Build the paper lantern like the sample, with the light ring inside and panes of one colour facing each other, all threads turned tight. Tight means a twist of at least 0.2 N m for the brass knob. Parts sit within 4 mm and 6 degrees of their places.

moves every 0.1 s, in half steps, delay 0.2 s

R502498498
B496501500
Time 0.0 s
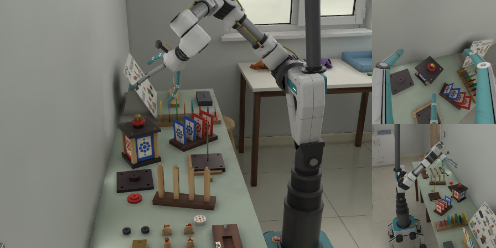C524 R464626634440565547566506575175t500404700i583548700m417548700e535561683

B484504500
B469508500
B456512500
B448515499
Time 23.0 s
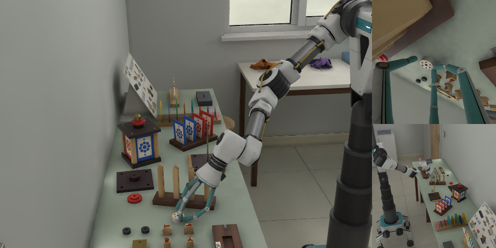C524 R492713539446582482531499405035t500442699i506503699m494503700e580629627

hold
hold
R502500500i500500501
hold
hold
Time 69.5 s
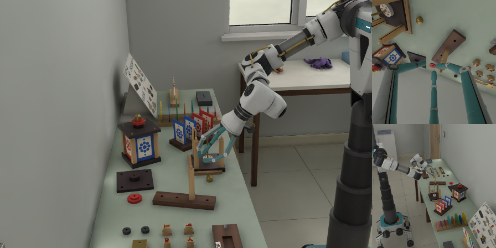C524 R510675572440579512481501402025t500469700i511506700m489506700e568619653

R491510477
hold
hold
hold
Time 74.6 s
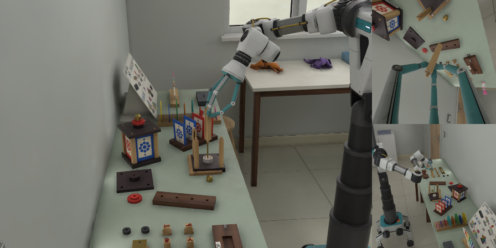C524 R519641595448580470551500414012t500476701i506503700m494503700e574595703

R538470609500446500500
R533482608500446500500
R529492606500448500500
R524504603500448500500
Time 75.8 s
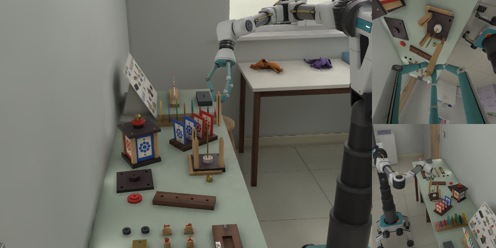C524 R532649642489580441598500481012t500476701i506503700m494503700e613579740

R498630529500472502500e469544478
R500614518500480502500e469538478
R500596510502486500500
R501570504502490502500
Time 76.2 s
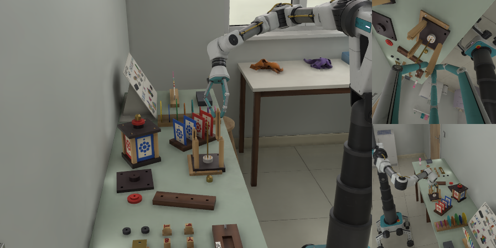C524 R531669649500579439600500500012t500476701i506503700m494503700e609584737

R502550502
R502528498
hold
R502502498
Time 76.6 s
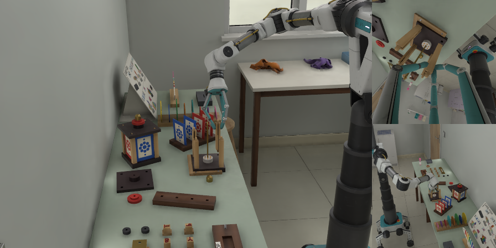C524 R531681650503580440600500505012t500476701i506503700m494503700e605589735

hold
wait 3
R504500497502504500500
R507504496502508502500
R509508494502510502500
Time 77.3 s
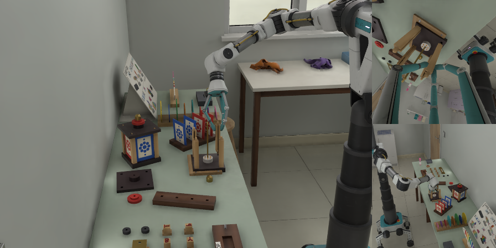C524 R531682650503580440600500506012t500476701i506503700m494503700e605590734

R509512494502510502500
R507516495
R506520497
R502520498500502500500
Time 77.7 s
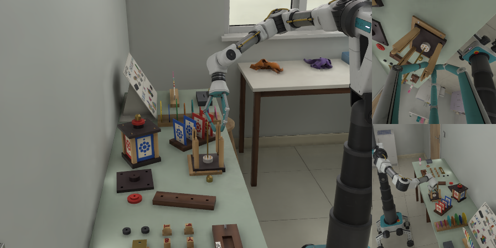C524 R532683650500581441600501501012t500476701i506503700m494503700e606590735

R502518498500502500500
hold
hold
hold
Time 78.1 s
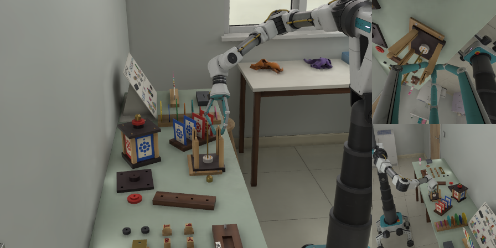C524 R532687650499581441600501499012t500476701i506503700m494503700e606591735

Rt500497500i502501500m497501500
Rt500498499m498501499
Rt500498499i502501499m498501499
Rt500497499i502501499m497502500
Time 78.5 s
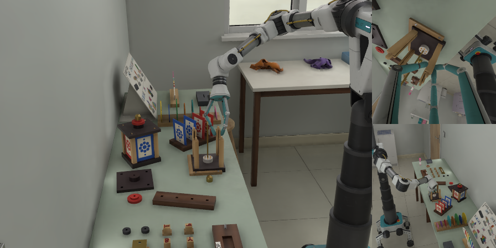C524 R532688650499581441600501499014t500474701i506503699m493504699e606591735

Rt500495500i503502500
Rt500495500i504503501
Ri503502501m499501501
Rt500499500
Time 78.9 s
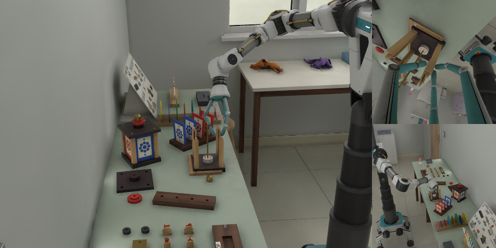C524 R532688650499581441600501499022t500470700i509505699m490505699e606591735

Rm499501500
Rt500501500
hold
hold
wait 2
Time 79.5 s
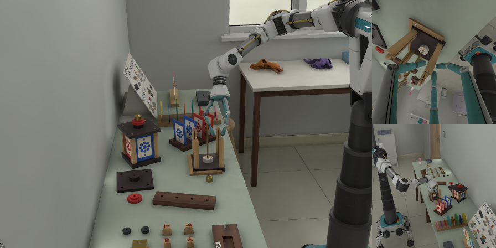C524 R532688650499581441600501499025t500469700i511506699m489507699e606591735

R504484509
R504468520
R506450531500508500500
R509444537500516500500
R509452533500530500500
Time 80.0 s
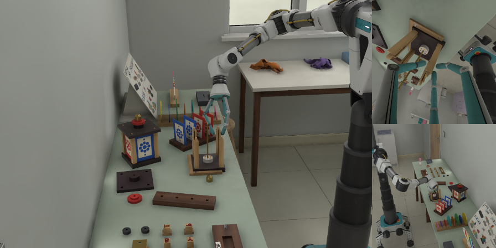C524 R532687650499581441600501499025t500469700i511506699m489507699e607591735

R509466525500540500500
R507478517500546498500
R507486515500550498500
R505490515500550498500
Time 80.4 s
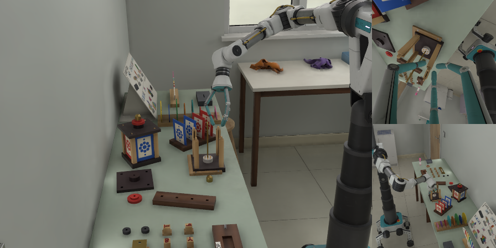C524 R532679657491581442599501486025t500469700i511506699m489507699e614586740

R505492517500550500500
R506494519498550500500
R506494519498552500500
R504496522498552500500
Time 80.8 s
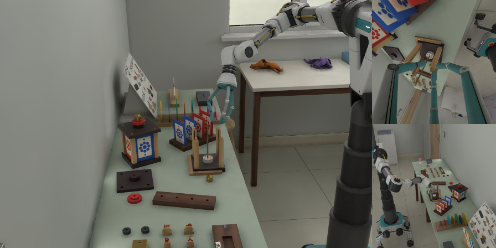C524 R532678660477581446592500461025t500469700i511506699m489507699e622584743

R504496522498552500500
R505498524498552500500
R502498522498550500500
R502498522498550500500
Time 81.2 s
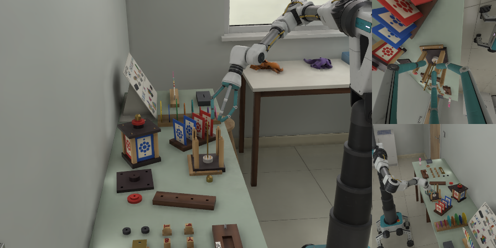C524 R531677664463581454578500437025t500469700i511506700m489507699e628583745

R501498524498550500500
R501498524498552500500
R501498524498552500500
R499496525498552500500
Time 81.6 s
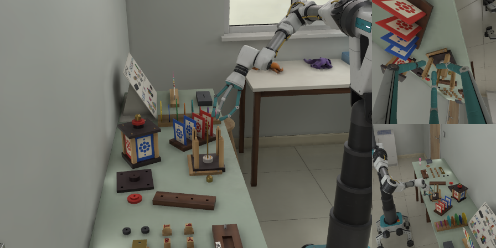C524 R531678669453581465558499418025t500469700i511506700m489507699e632583746

R499496525498552500500
R497496525498552502500
R499496525498552502500
R497496525498552502500e487506496
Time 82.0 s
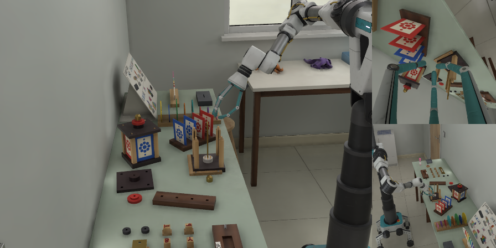C524 R530677674445581479533498406025t500469700i511506700m489507699e632584746

R497496527498552500500e485510495
R495496527498552500500e480510494
R495496525500550500500e480520492
R495496525500550500500e475522489
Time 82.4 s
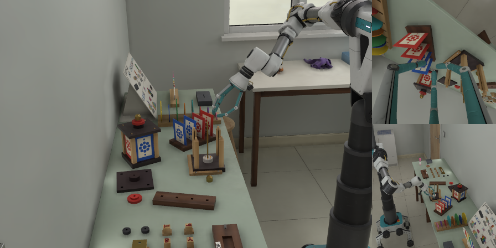C524 R529677679441580492510497400025t500469700i511506700m489507699e630586745

R495494525500550502500
R495494525500552502500
R495494525500552502500
R495496525500552500500
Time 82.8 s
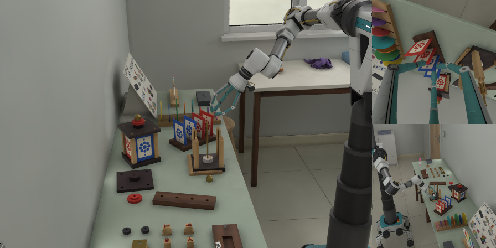C524 R528677685441580510479496402025t500469700i511506700m489507699e626590743

R492496524500552500500
R493496526500552500500
R491498524500550502500
R491500524500548502500
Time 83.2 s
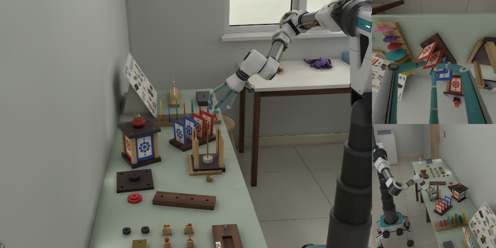C524 R527677691446580525453496412025t500469700i511506700m489507699e621595740

R490502522500546502500
R492504520500540500500
R491508516500532500500
R493508514500524500500
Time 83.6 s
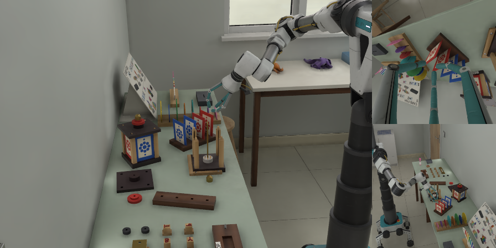C524 R526677696454580538432495427025t500469700i511506700m489507699e615599737

R496510509500516500500
R497506507500510500500
hold
R502500500
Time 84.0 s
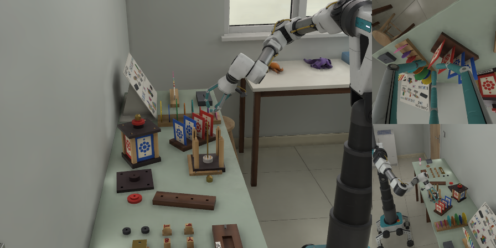C524 R525679699460580545421495439025t500469700i511506700m489507699e611602734

hold
hold
hold
hold
R496506503500500502500t500507499i505503500m495503500e498494502
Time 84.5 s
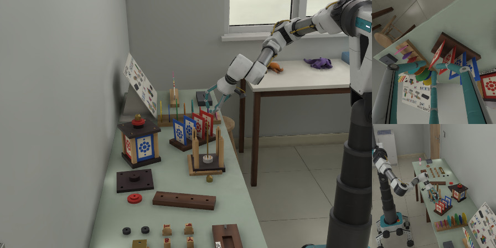C524 R524680699461580546420495440025t500469700i511506700m489507699e611603733

R492518510t500513499
R487526515t500505498i497499498m502498498
R483532518500500502500t500511496i482490493m518489493
R485532517t500503501i502501501m499501501
R487530517t500508499i495497498m505497498
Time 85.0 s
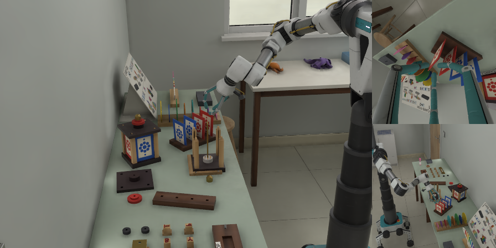C524 R523682701461580546420495440023t500479699i514508699m485508699e611603733

R491524514t500498502i510506503m490507503
R492518510m493504502
hold
hold
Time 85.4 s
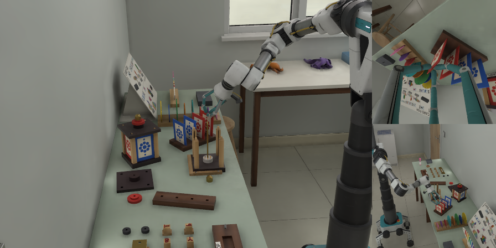C524 R521687704460580546420495440010t500485698i508505697m492505697e611604733

hold
hold
Rt500502500i498499500m502499500
Rt500504500i496498500m504498500
hold
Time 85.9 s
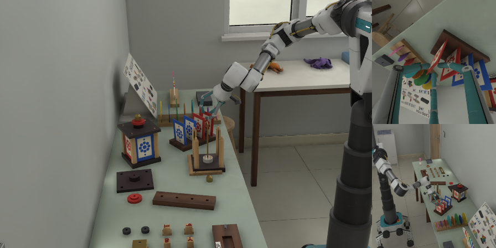C524 R520689705460580546420494440023t500482699i516509699m484509699e610604733

Rt500504500i496498500m504498500
Rt500504500i496498500m504497500
Rt500504500i496498500m504497500
Rt500504500i496498500m504497500
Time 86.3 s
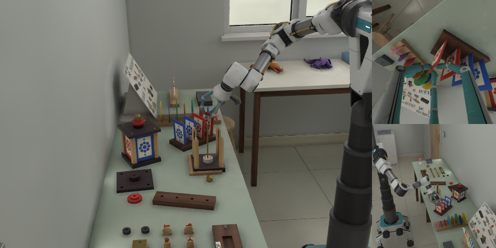C524 R520689705460580546420494440013t500487699i511506699m489507699e610604733

Rt500504500i496498500m504498500
Rt500499500i496497500m501500500
Rt500501500i500499500m501499500
Rt500505498i496497498m506496497
